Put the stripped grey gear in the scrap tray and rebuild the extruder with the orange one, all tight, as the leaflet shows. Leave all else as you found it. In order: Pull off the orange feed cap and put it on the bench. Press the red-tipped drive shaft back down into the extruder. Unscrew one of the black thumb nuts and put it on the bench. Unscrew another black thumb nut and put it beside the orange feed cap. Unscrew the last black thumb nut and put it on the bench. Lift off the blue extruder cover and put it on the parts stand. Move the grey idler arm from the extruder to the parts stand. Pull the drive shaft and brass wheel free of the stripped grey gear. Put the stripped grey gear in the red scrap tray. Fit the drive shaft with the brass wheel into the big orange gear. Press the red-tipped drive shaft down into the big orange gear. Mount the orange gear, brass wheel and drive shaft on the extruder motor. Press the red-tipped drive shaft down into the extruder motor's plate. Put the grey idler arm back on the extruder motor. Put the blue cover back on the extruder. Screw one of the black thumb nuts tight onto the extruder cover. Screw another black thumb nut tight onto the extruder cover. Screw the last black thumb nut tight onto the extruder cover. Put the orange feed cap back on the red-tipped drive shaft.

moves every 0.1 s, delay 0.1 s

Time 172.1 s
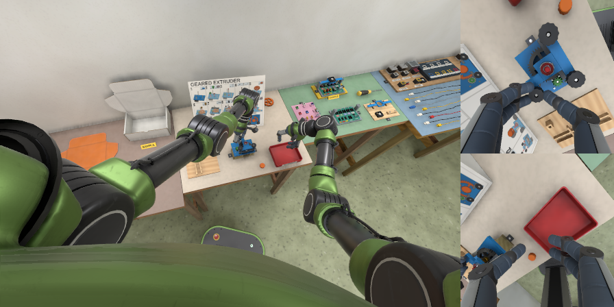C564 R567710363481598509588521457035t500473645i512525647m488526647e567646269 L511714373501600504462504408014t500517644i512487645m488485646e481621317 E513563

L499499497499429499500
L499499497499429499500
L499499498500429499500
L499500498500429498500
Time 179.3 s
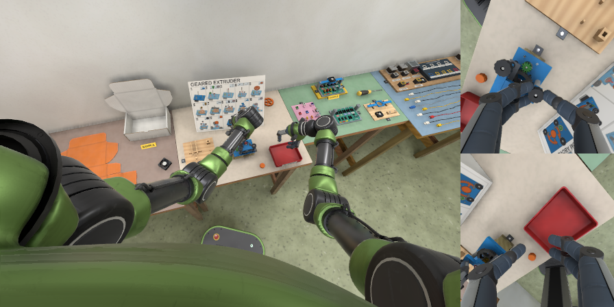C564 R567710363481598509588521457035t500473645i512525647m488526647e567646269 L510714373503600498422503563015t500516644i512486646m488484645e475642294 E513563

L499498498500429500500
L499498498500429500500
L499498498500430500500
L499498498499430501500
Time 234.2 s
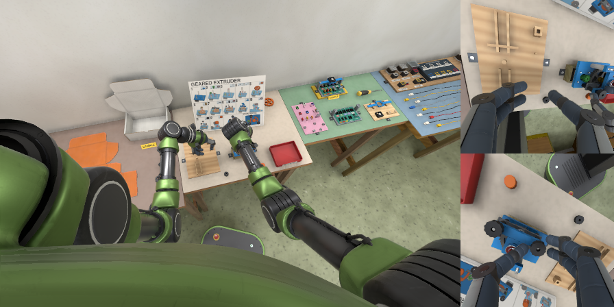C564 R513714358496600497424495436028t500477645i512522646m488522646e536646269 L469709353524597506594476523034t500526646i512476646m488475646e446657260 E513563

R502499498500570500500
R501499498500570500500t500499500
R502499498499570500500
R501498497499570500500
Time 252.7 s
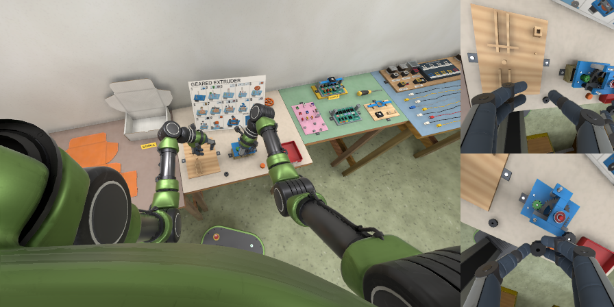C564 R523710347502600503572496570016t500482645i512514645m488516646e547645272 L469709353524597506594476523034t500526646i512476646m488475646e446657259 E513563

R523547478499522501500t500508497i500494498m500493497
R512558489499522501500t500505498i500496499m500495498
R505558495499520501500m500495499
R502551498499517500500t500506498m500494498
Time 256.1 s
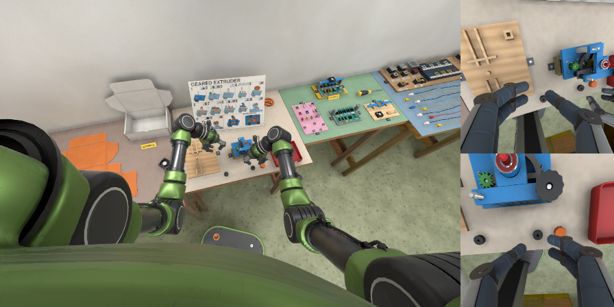C564 R530718343496600503599504517033t500474646i512524647m488524647e553652258 L484708355517598505598483487028t500523645i512478647m488478647e449656269 E513563

R541473521500522506500 L534499505503523505500
R548485525500522506500 L535499504503523505500
R552494527500522506500 L535499504503523505500
R552498527500522506500 L535499504502524505500
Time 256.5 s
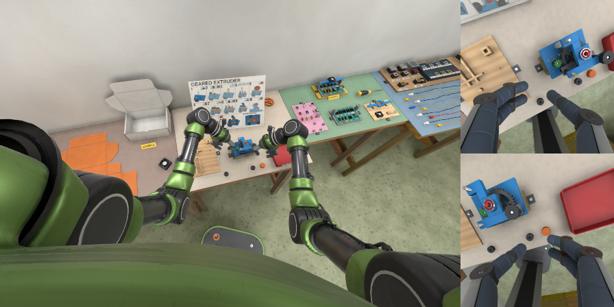C564 R541710349491599505599510495033t500474646i512524647m488524647e557652259 L493708357513599505593489465029t500524646i512477647m488477647e452654275 E513563

R552499527500522507500 L534499504502524505500
R551500527499522507500 L534499504502524505500
R546502524499520506500 L533499503501523504500
R538504519499516504500 L533499504501523504500
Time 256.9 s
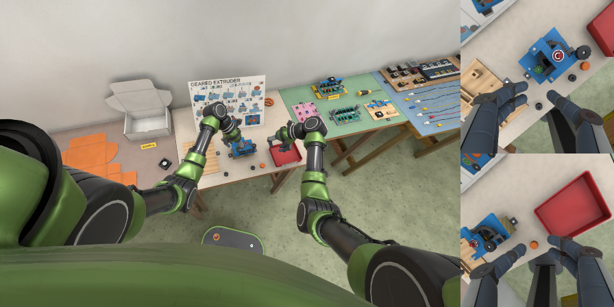C564 R560709359484598508593518467033t500474646i512524647m488524647e565648266 L506708358508600505578497438029t500524646i512477647m488477647e459650286 E513563

R524503512500510503500 L533499504501523504500
L533499504501523505500
L534499504501523505500
R500499499 L533498504500523505500
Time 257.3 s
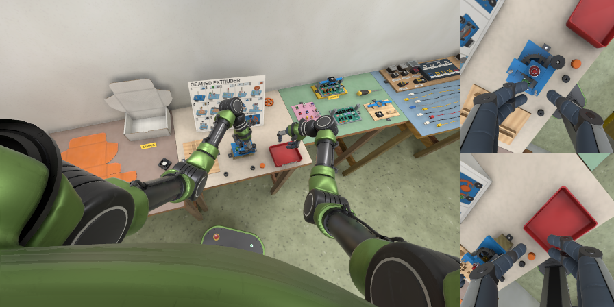C564 R567711363481598509588521457033t500474646i512524647m488524647e567646268 L517708360504600504559501419029t500524646i512477647m488477647e467644295 E513563

L532498504500523505500
R500499499 L530498503500521504500
L521499502500515503500
L511499500
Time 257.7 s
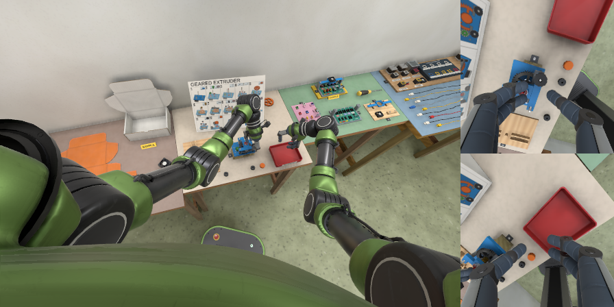C564 R568711363481598510588521457033t500474646i512524647m488524647e567646268 L526708361500600504539503408029t500524646i512477647m488477647e476637302 E513563

hold
hold
hold
hold
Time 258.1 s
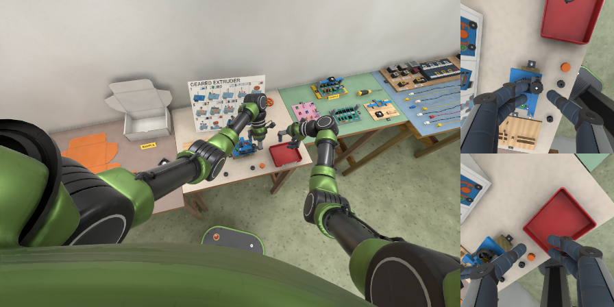C564 R568710363481598510588521457033t500474646i512524647m488524647e567646268 L529708361498600504533504406029t500524646i512477647m488477647e479635304 E513563

hold
hold
hold
hold
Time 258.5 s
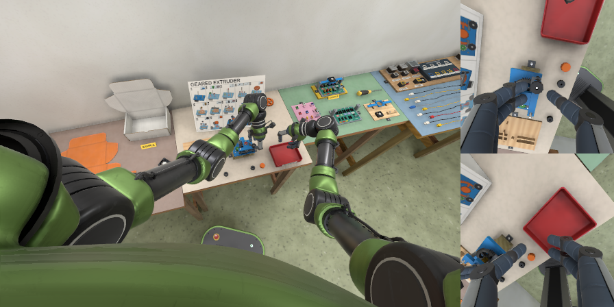C564 R568711363481598510588521457033t500474646i512524647m488524647e567646268 L529708361499600504533504406029t500524646i512477647m488477647e479634304 E513563

R497499499 L497498499
hold
hold
hold
hold
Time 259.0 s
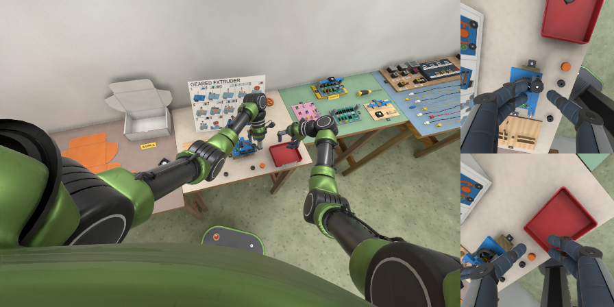C564 R567711363481598510588521457033t500474646i512524647m488524647e567646268 L529708361499600504533504406029t500524646i512477647m488477647e478635304 E513563

L499505499
L499511498
L499516498
L499516498
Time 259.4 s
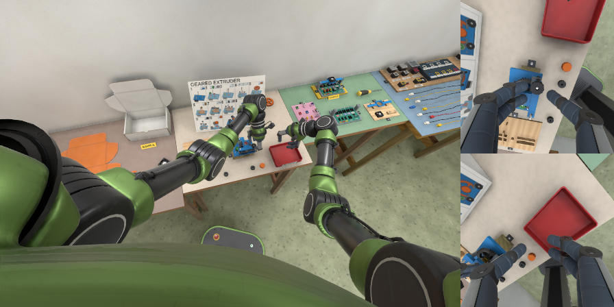C564 R567711363481598510588521457033t500474646i512524647m488524647e567646268 L529710361498600503533504406029t500524646i512477647m488477647e479634304 E513563

L499511499
hold
hold
Lt500496500i500504500m500504500
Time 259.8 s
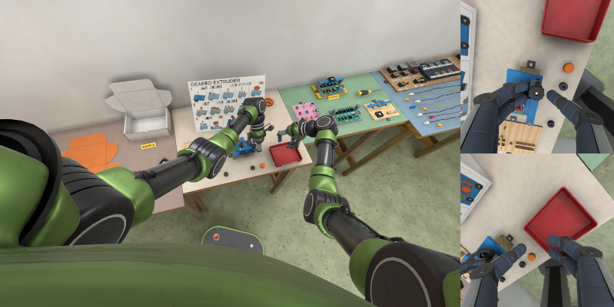C564 R567711363481598510588521457033t500474646i512524647m488524647e567646268 L529714361498600504533504406029t500524646i512477647m488477647e479633305 E513563

Lt500495500i500505500m500505500
Lt500495500i500505500m500505500
Lt500498500i500502500m500502500
Lt500492497i500506498m500506498
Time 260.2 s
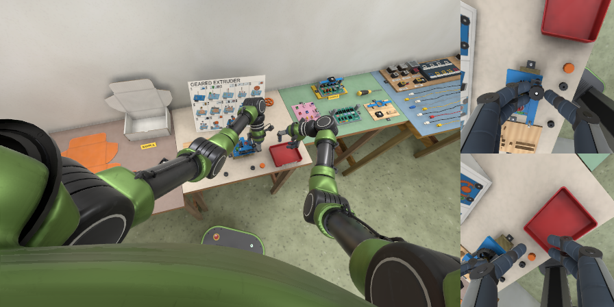C564 R567711363481598510588521457033t500474646i512524647m488524647e567646268 L529714361499600504533504406021t500519646i512482647m488482647e479633305 E513563

Lt500483493i500513495m500512495
Lt500483492i500513495m500513495
Lt500486495m500510497
Li500513496
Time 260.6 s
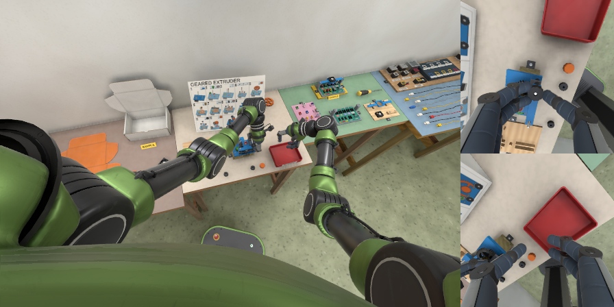C564 R567711363481598510588521457033t500474646i512524647m488524647e567646268 L529714361499600504533504406015t500516644i512483646m488485645e479633305 E513563

Lt500487495
hold
Lt500488495i500512496m500508497
Lt500489496i500511496
L499499499500488500500t500490496i500510496m500507497
L499499499500467499500
L499499500499446499500m500507498
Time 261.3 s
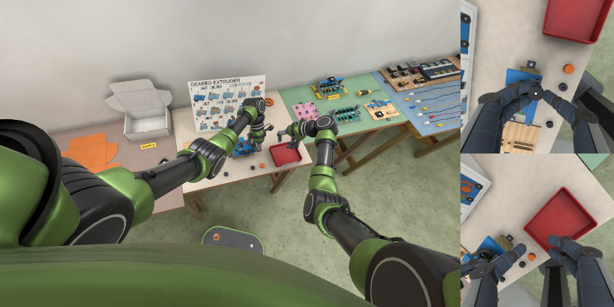C564 R567711363481598510588521457033t500474646i512524647m488524647e567646268 L529714361498600504539504408015t500516644i512483646m488485646e479634305 E513563

L499499499500434499500t500489496
L499499499500430499500t500486494i500512496m500509497
L499499499500429499500t500483493i500514495m500511496
L499499500500429499500
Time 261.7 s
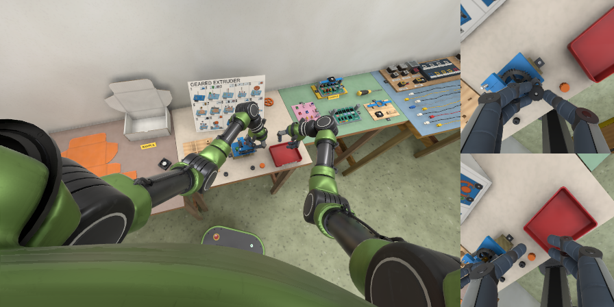C564 R567711363481598510588521457033t500474646i512524647m488524647e567646268 L529714362496600501594504465015t500517644i512484646m488486646e470644293 E513563

L498500500500428499500
L498500500501429499500i500513495
L498500500501430499500t500484493i500512495m500510496
L498500500502441499500t500491497i500507498m500506498
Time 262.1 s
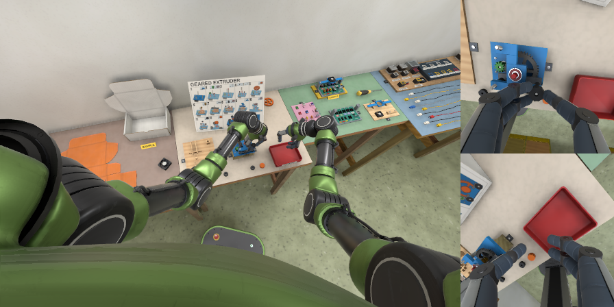C564 R567711363481598510588521457033t500474646i512524647m488524647e567646269 L529714362497600498590504544015t500517645i512484646m488486646e467649284 E513563

L498500500502460499500t500499500i500501500m500501500
Lt500501500i500499500m500499500
L498500499501492500500t500502500i500497500m500497500
Lt500502500i500496500m500496500
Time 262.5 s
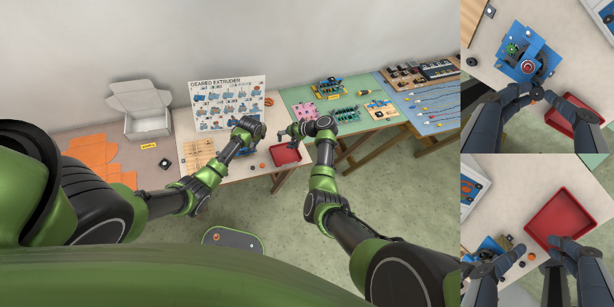C564 R567711363481598510588521457033t500474646i512524647m488524647e567646269 L529714362499600498570502571018t500519645i512484646m488485646e467650281 E513563

hold
L499499499t500501499
hold
L499499499500503500500
L499499499500519500500
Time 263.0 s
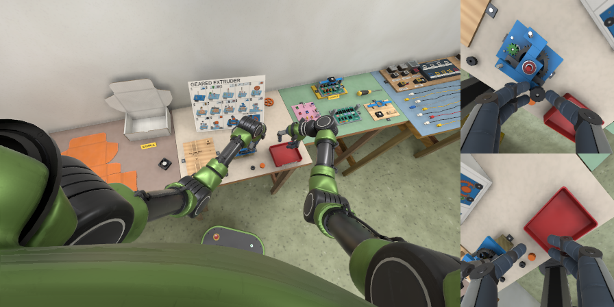C564 R567711363481598510588521457033t500474646i512524647m488524647e567646269 L529714362498600498569502572024t500521645i512480646m488481646e467650280 E513563

L499498499500540500500
L500498499500557500500
L500498498500566500500
L501497499500570499500
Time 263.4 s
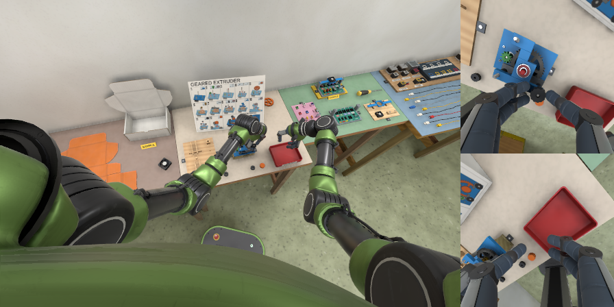C564 R567711363481598510588521457033t500474646i512524647m488524647e567646269 L528714362497600498589504545024t500522644i512480646m488481646e467650283 E513563

L500498499500571499500
L500498499500571499500
L500498499500570499500
L500498498499570499500
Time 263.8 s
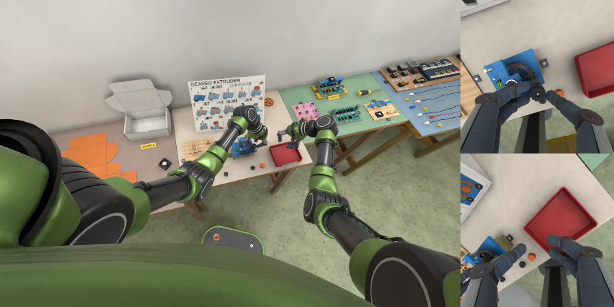C564 R567711363481598510588521457033t500474646i512524647m488524647e567646268 L529714362497600502591504458024t500522644i512480646m488481646e472643295 E513563

L499498498499570500500
L499498498499571500500
L499498498499571500500
L499498498499571500500
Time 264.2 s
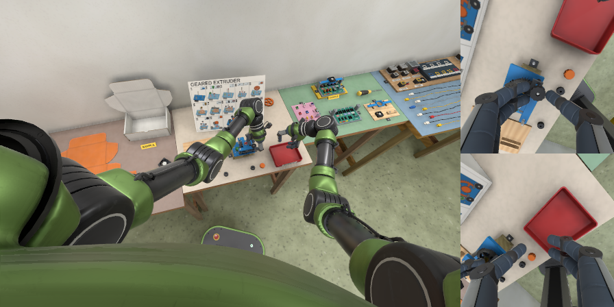C564 R567711363481598510588521457033t500474646i512524647m488524647e567646268 L528714362498600504542504409024t500522644i512480646m488481646e478635304 E513563

L498498498499570500500
L498498497500570500500
L498497498500570501500
L498498498500571501500
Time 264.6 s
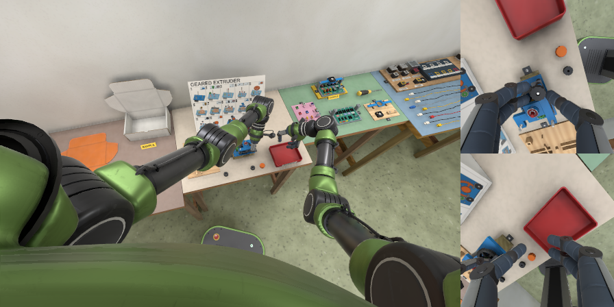C564 R567711363481598510588521457033t500474646i512524647m488524647e567646268 L528714362502600503455504411024t500522644i512480646m488481646e489622311 E513563

L498498498500571501500t500500501i500499500m500498500
L497498498500571501500
L497498498500570501500t500501501m500498500
L497498499500570501500i500499500
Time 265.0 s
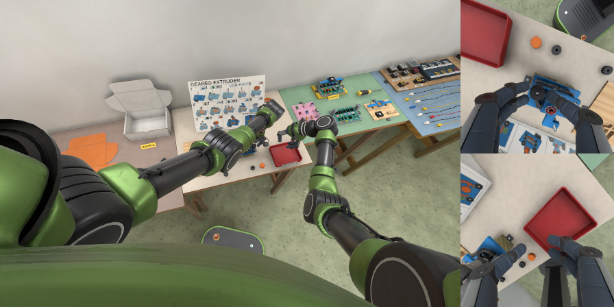C564 R567711363481598510588521457033t500474646i512524647m488524647e567646268 L528714362503600501408504461025t500522645i512479646m488480646e491626305 E513563

L498499499500570501500m500499500
L498499499501570501500
L499499499501570501500
L498499500501570500500
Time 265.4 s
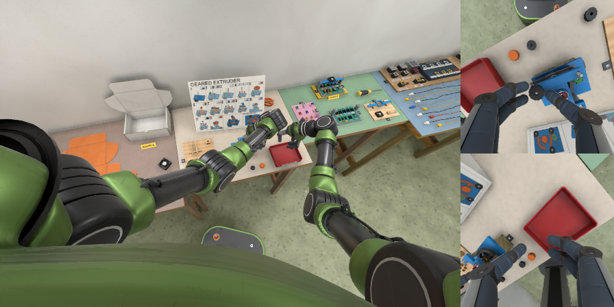C564 R567711363481598510588521457033t500474646i512524647m488524647e567646268 L528714362503600498408503539027t500522645i512478646m488479646e485638294 E513563

L499499499501571500500
L499500499501571500500
L499500499501570500500
L499500500501569500500
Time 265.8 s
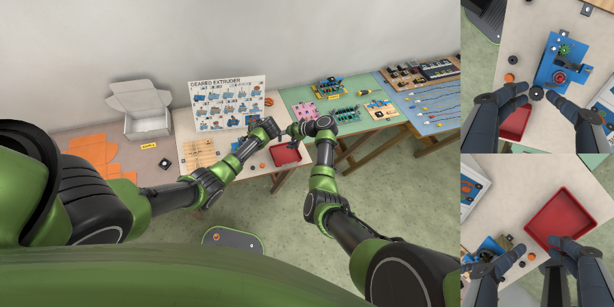C564 R567711363481598510588521457033t500474646i512524647m488524647e567646269 L529714362501600497474504597027t500522645i512478646m488479646e474648282 E513563

L499500501501567500500t500499500i500501500
L500500501502553499500t500495500i500504500m500504500
L500500501502533499500
L499499500501515499500i500504500
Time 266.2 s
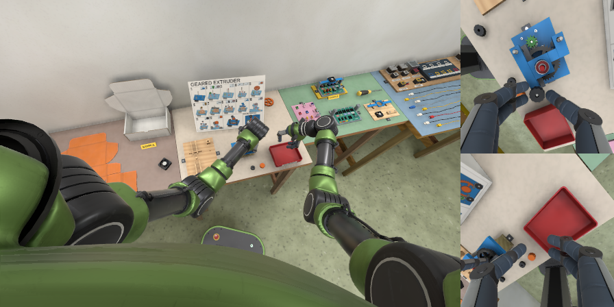C564 R567711363481598510588521457033t500474646i512524647m488524647e567646269 L529714362498600497538504593025t500521645i512479646m488479646e469650280 E513563

Li500501500m500501500
Lt500490496i500507498m500507498
Lt500488495i500508497m500508497
Lt500491496i500506498m500506498
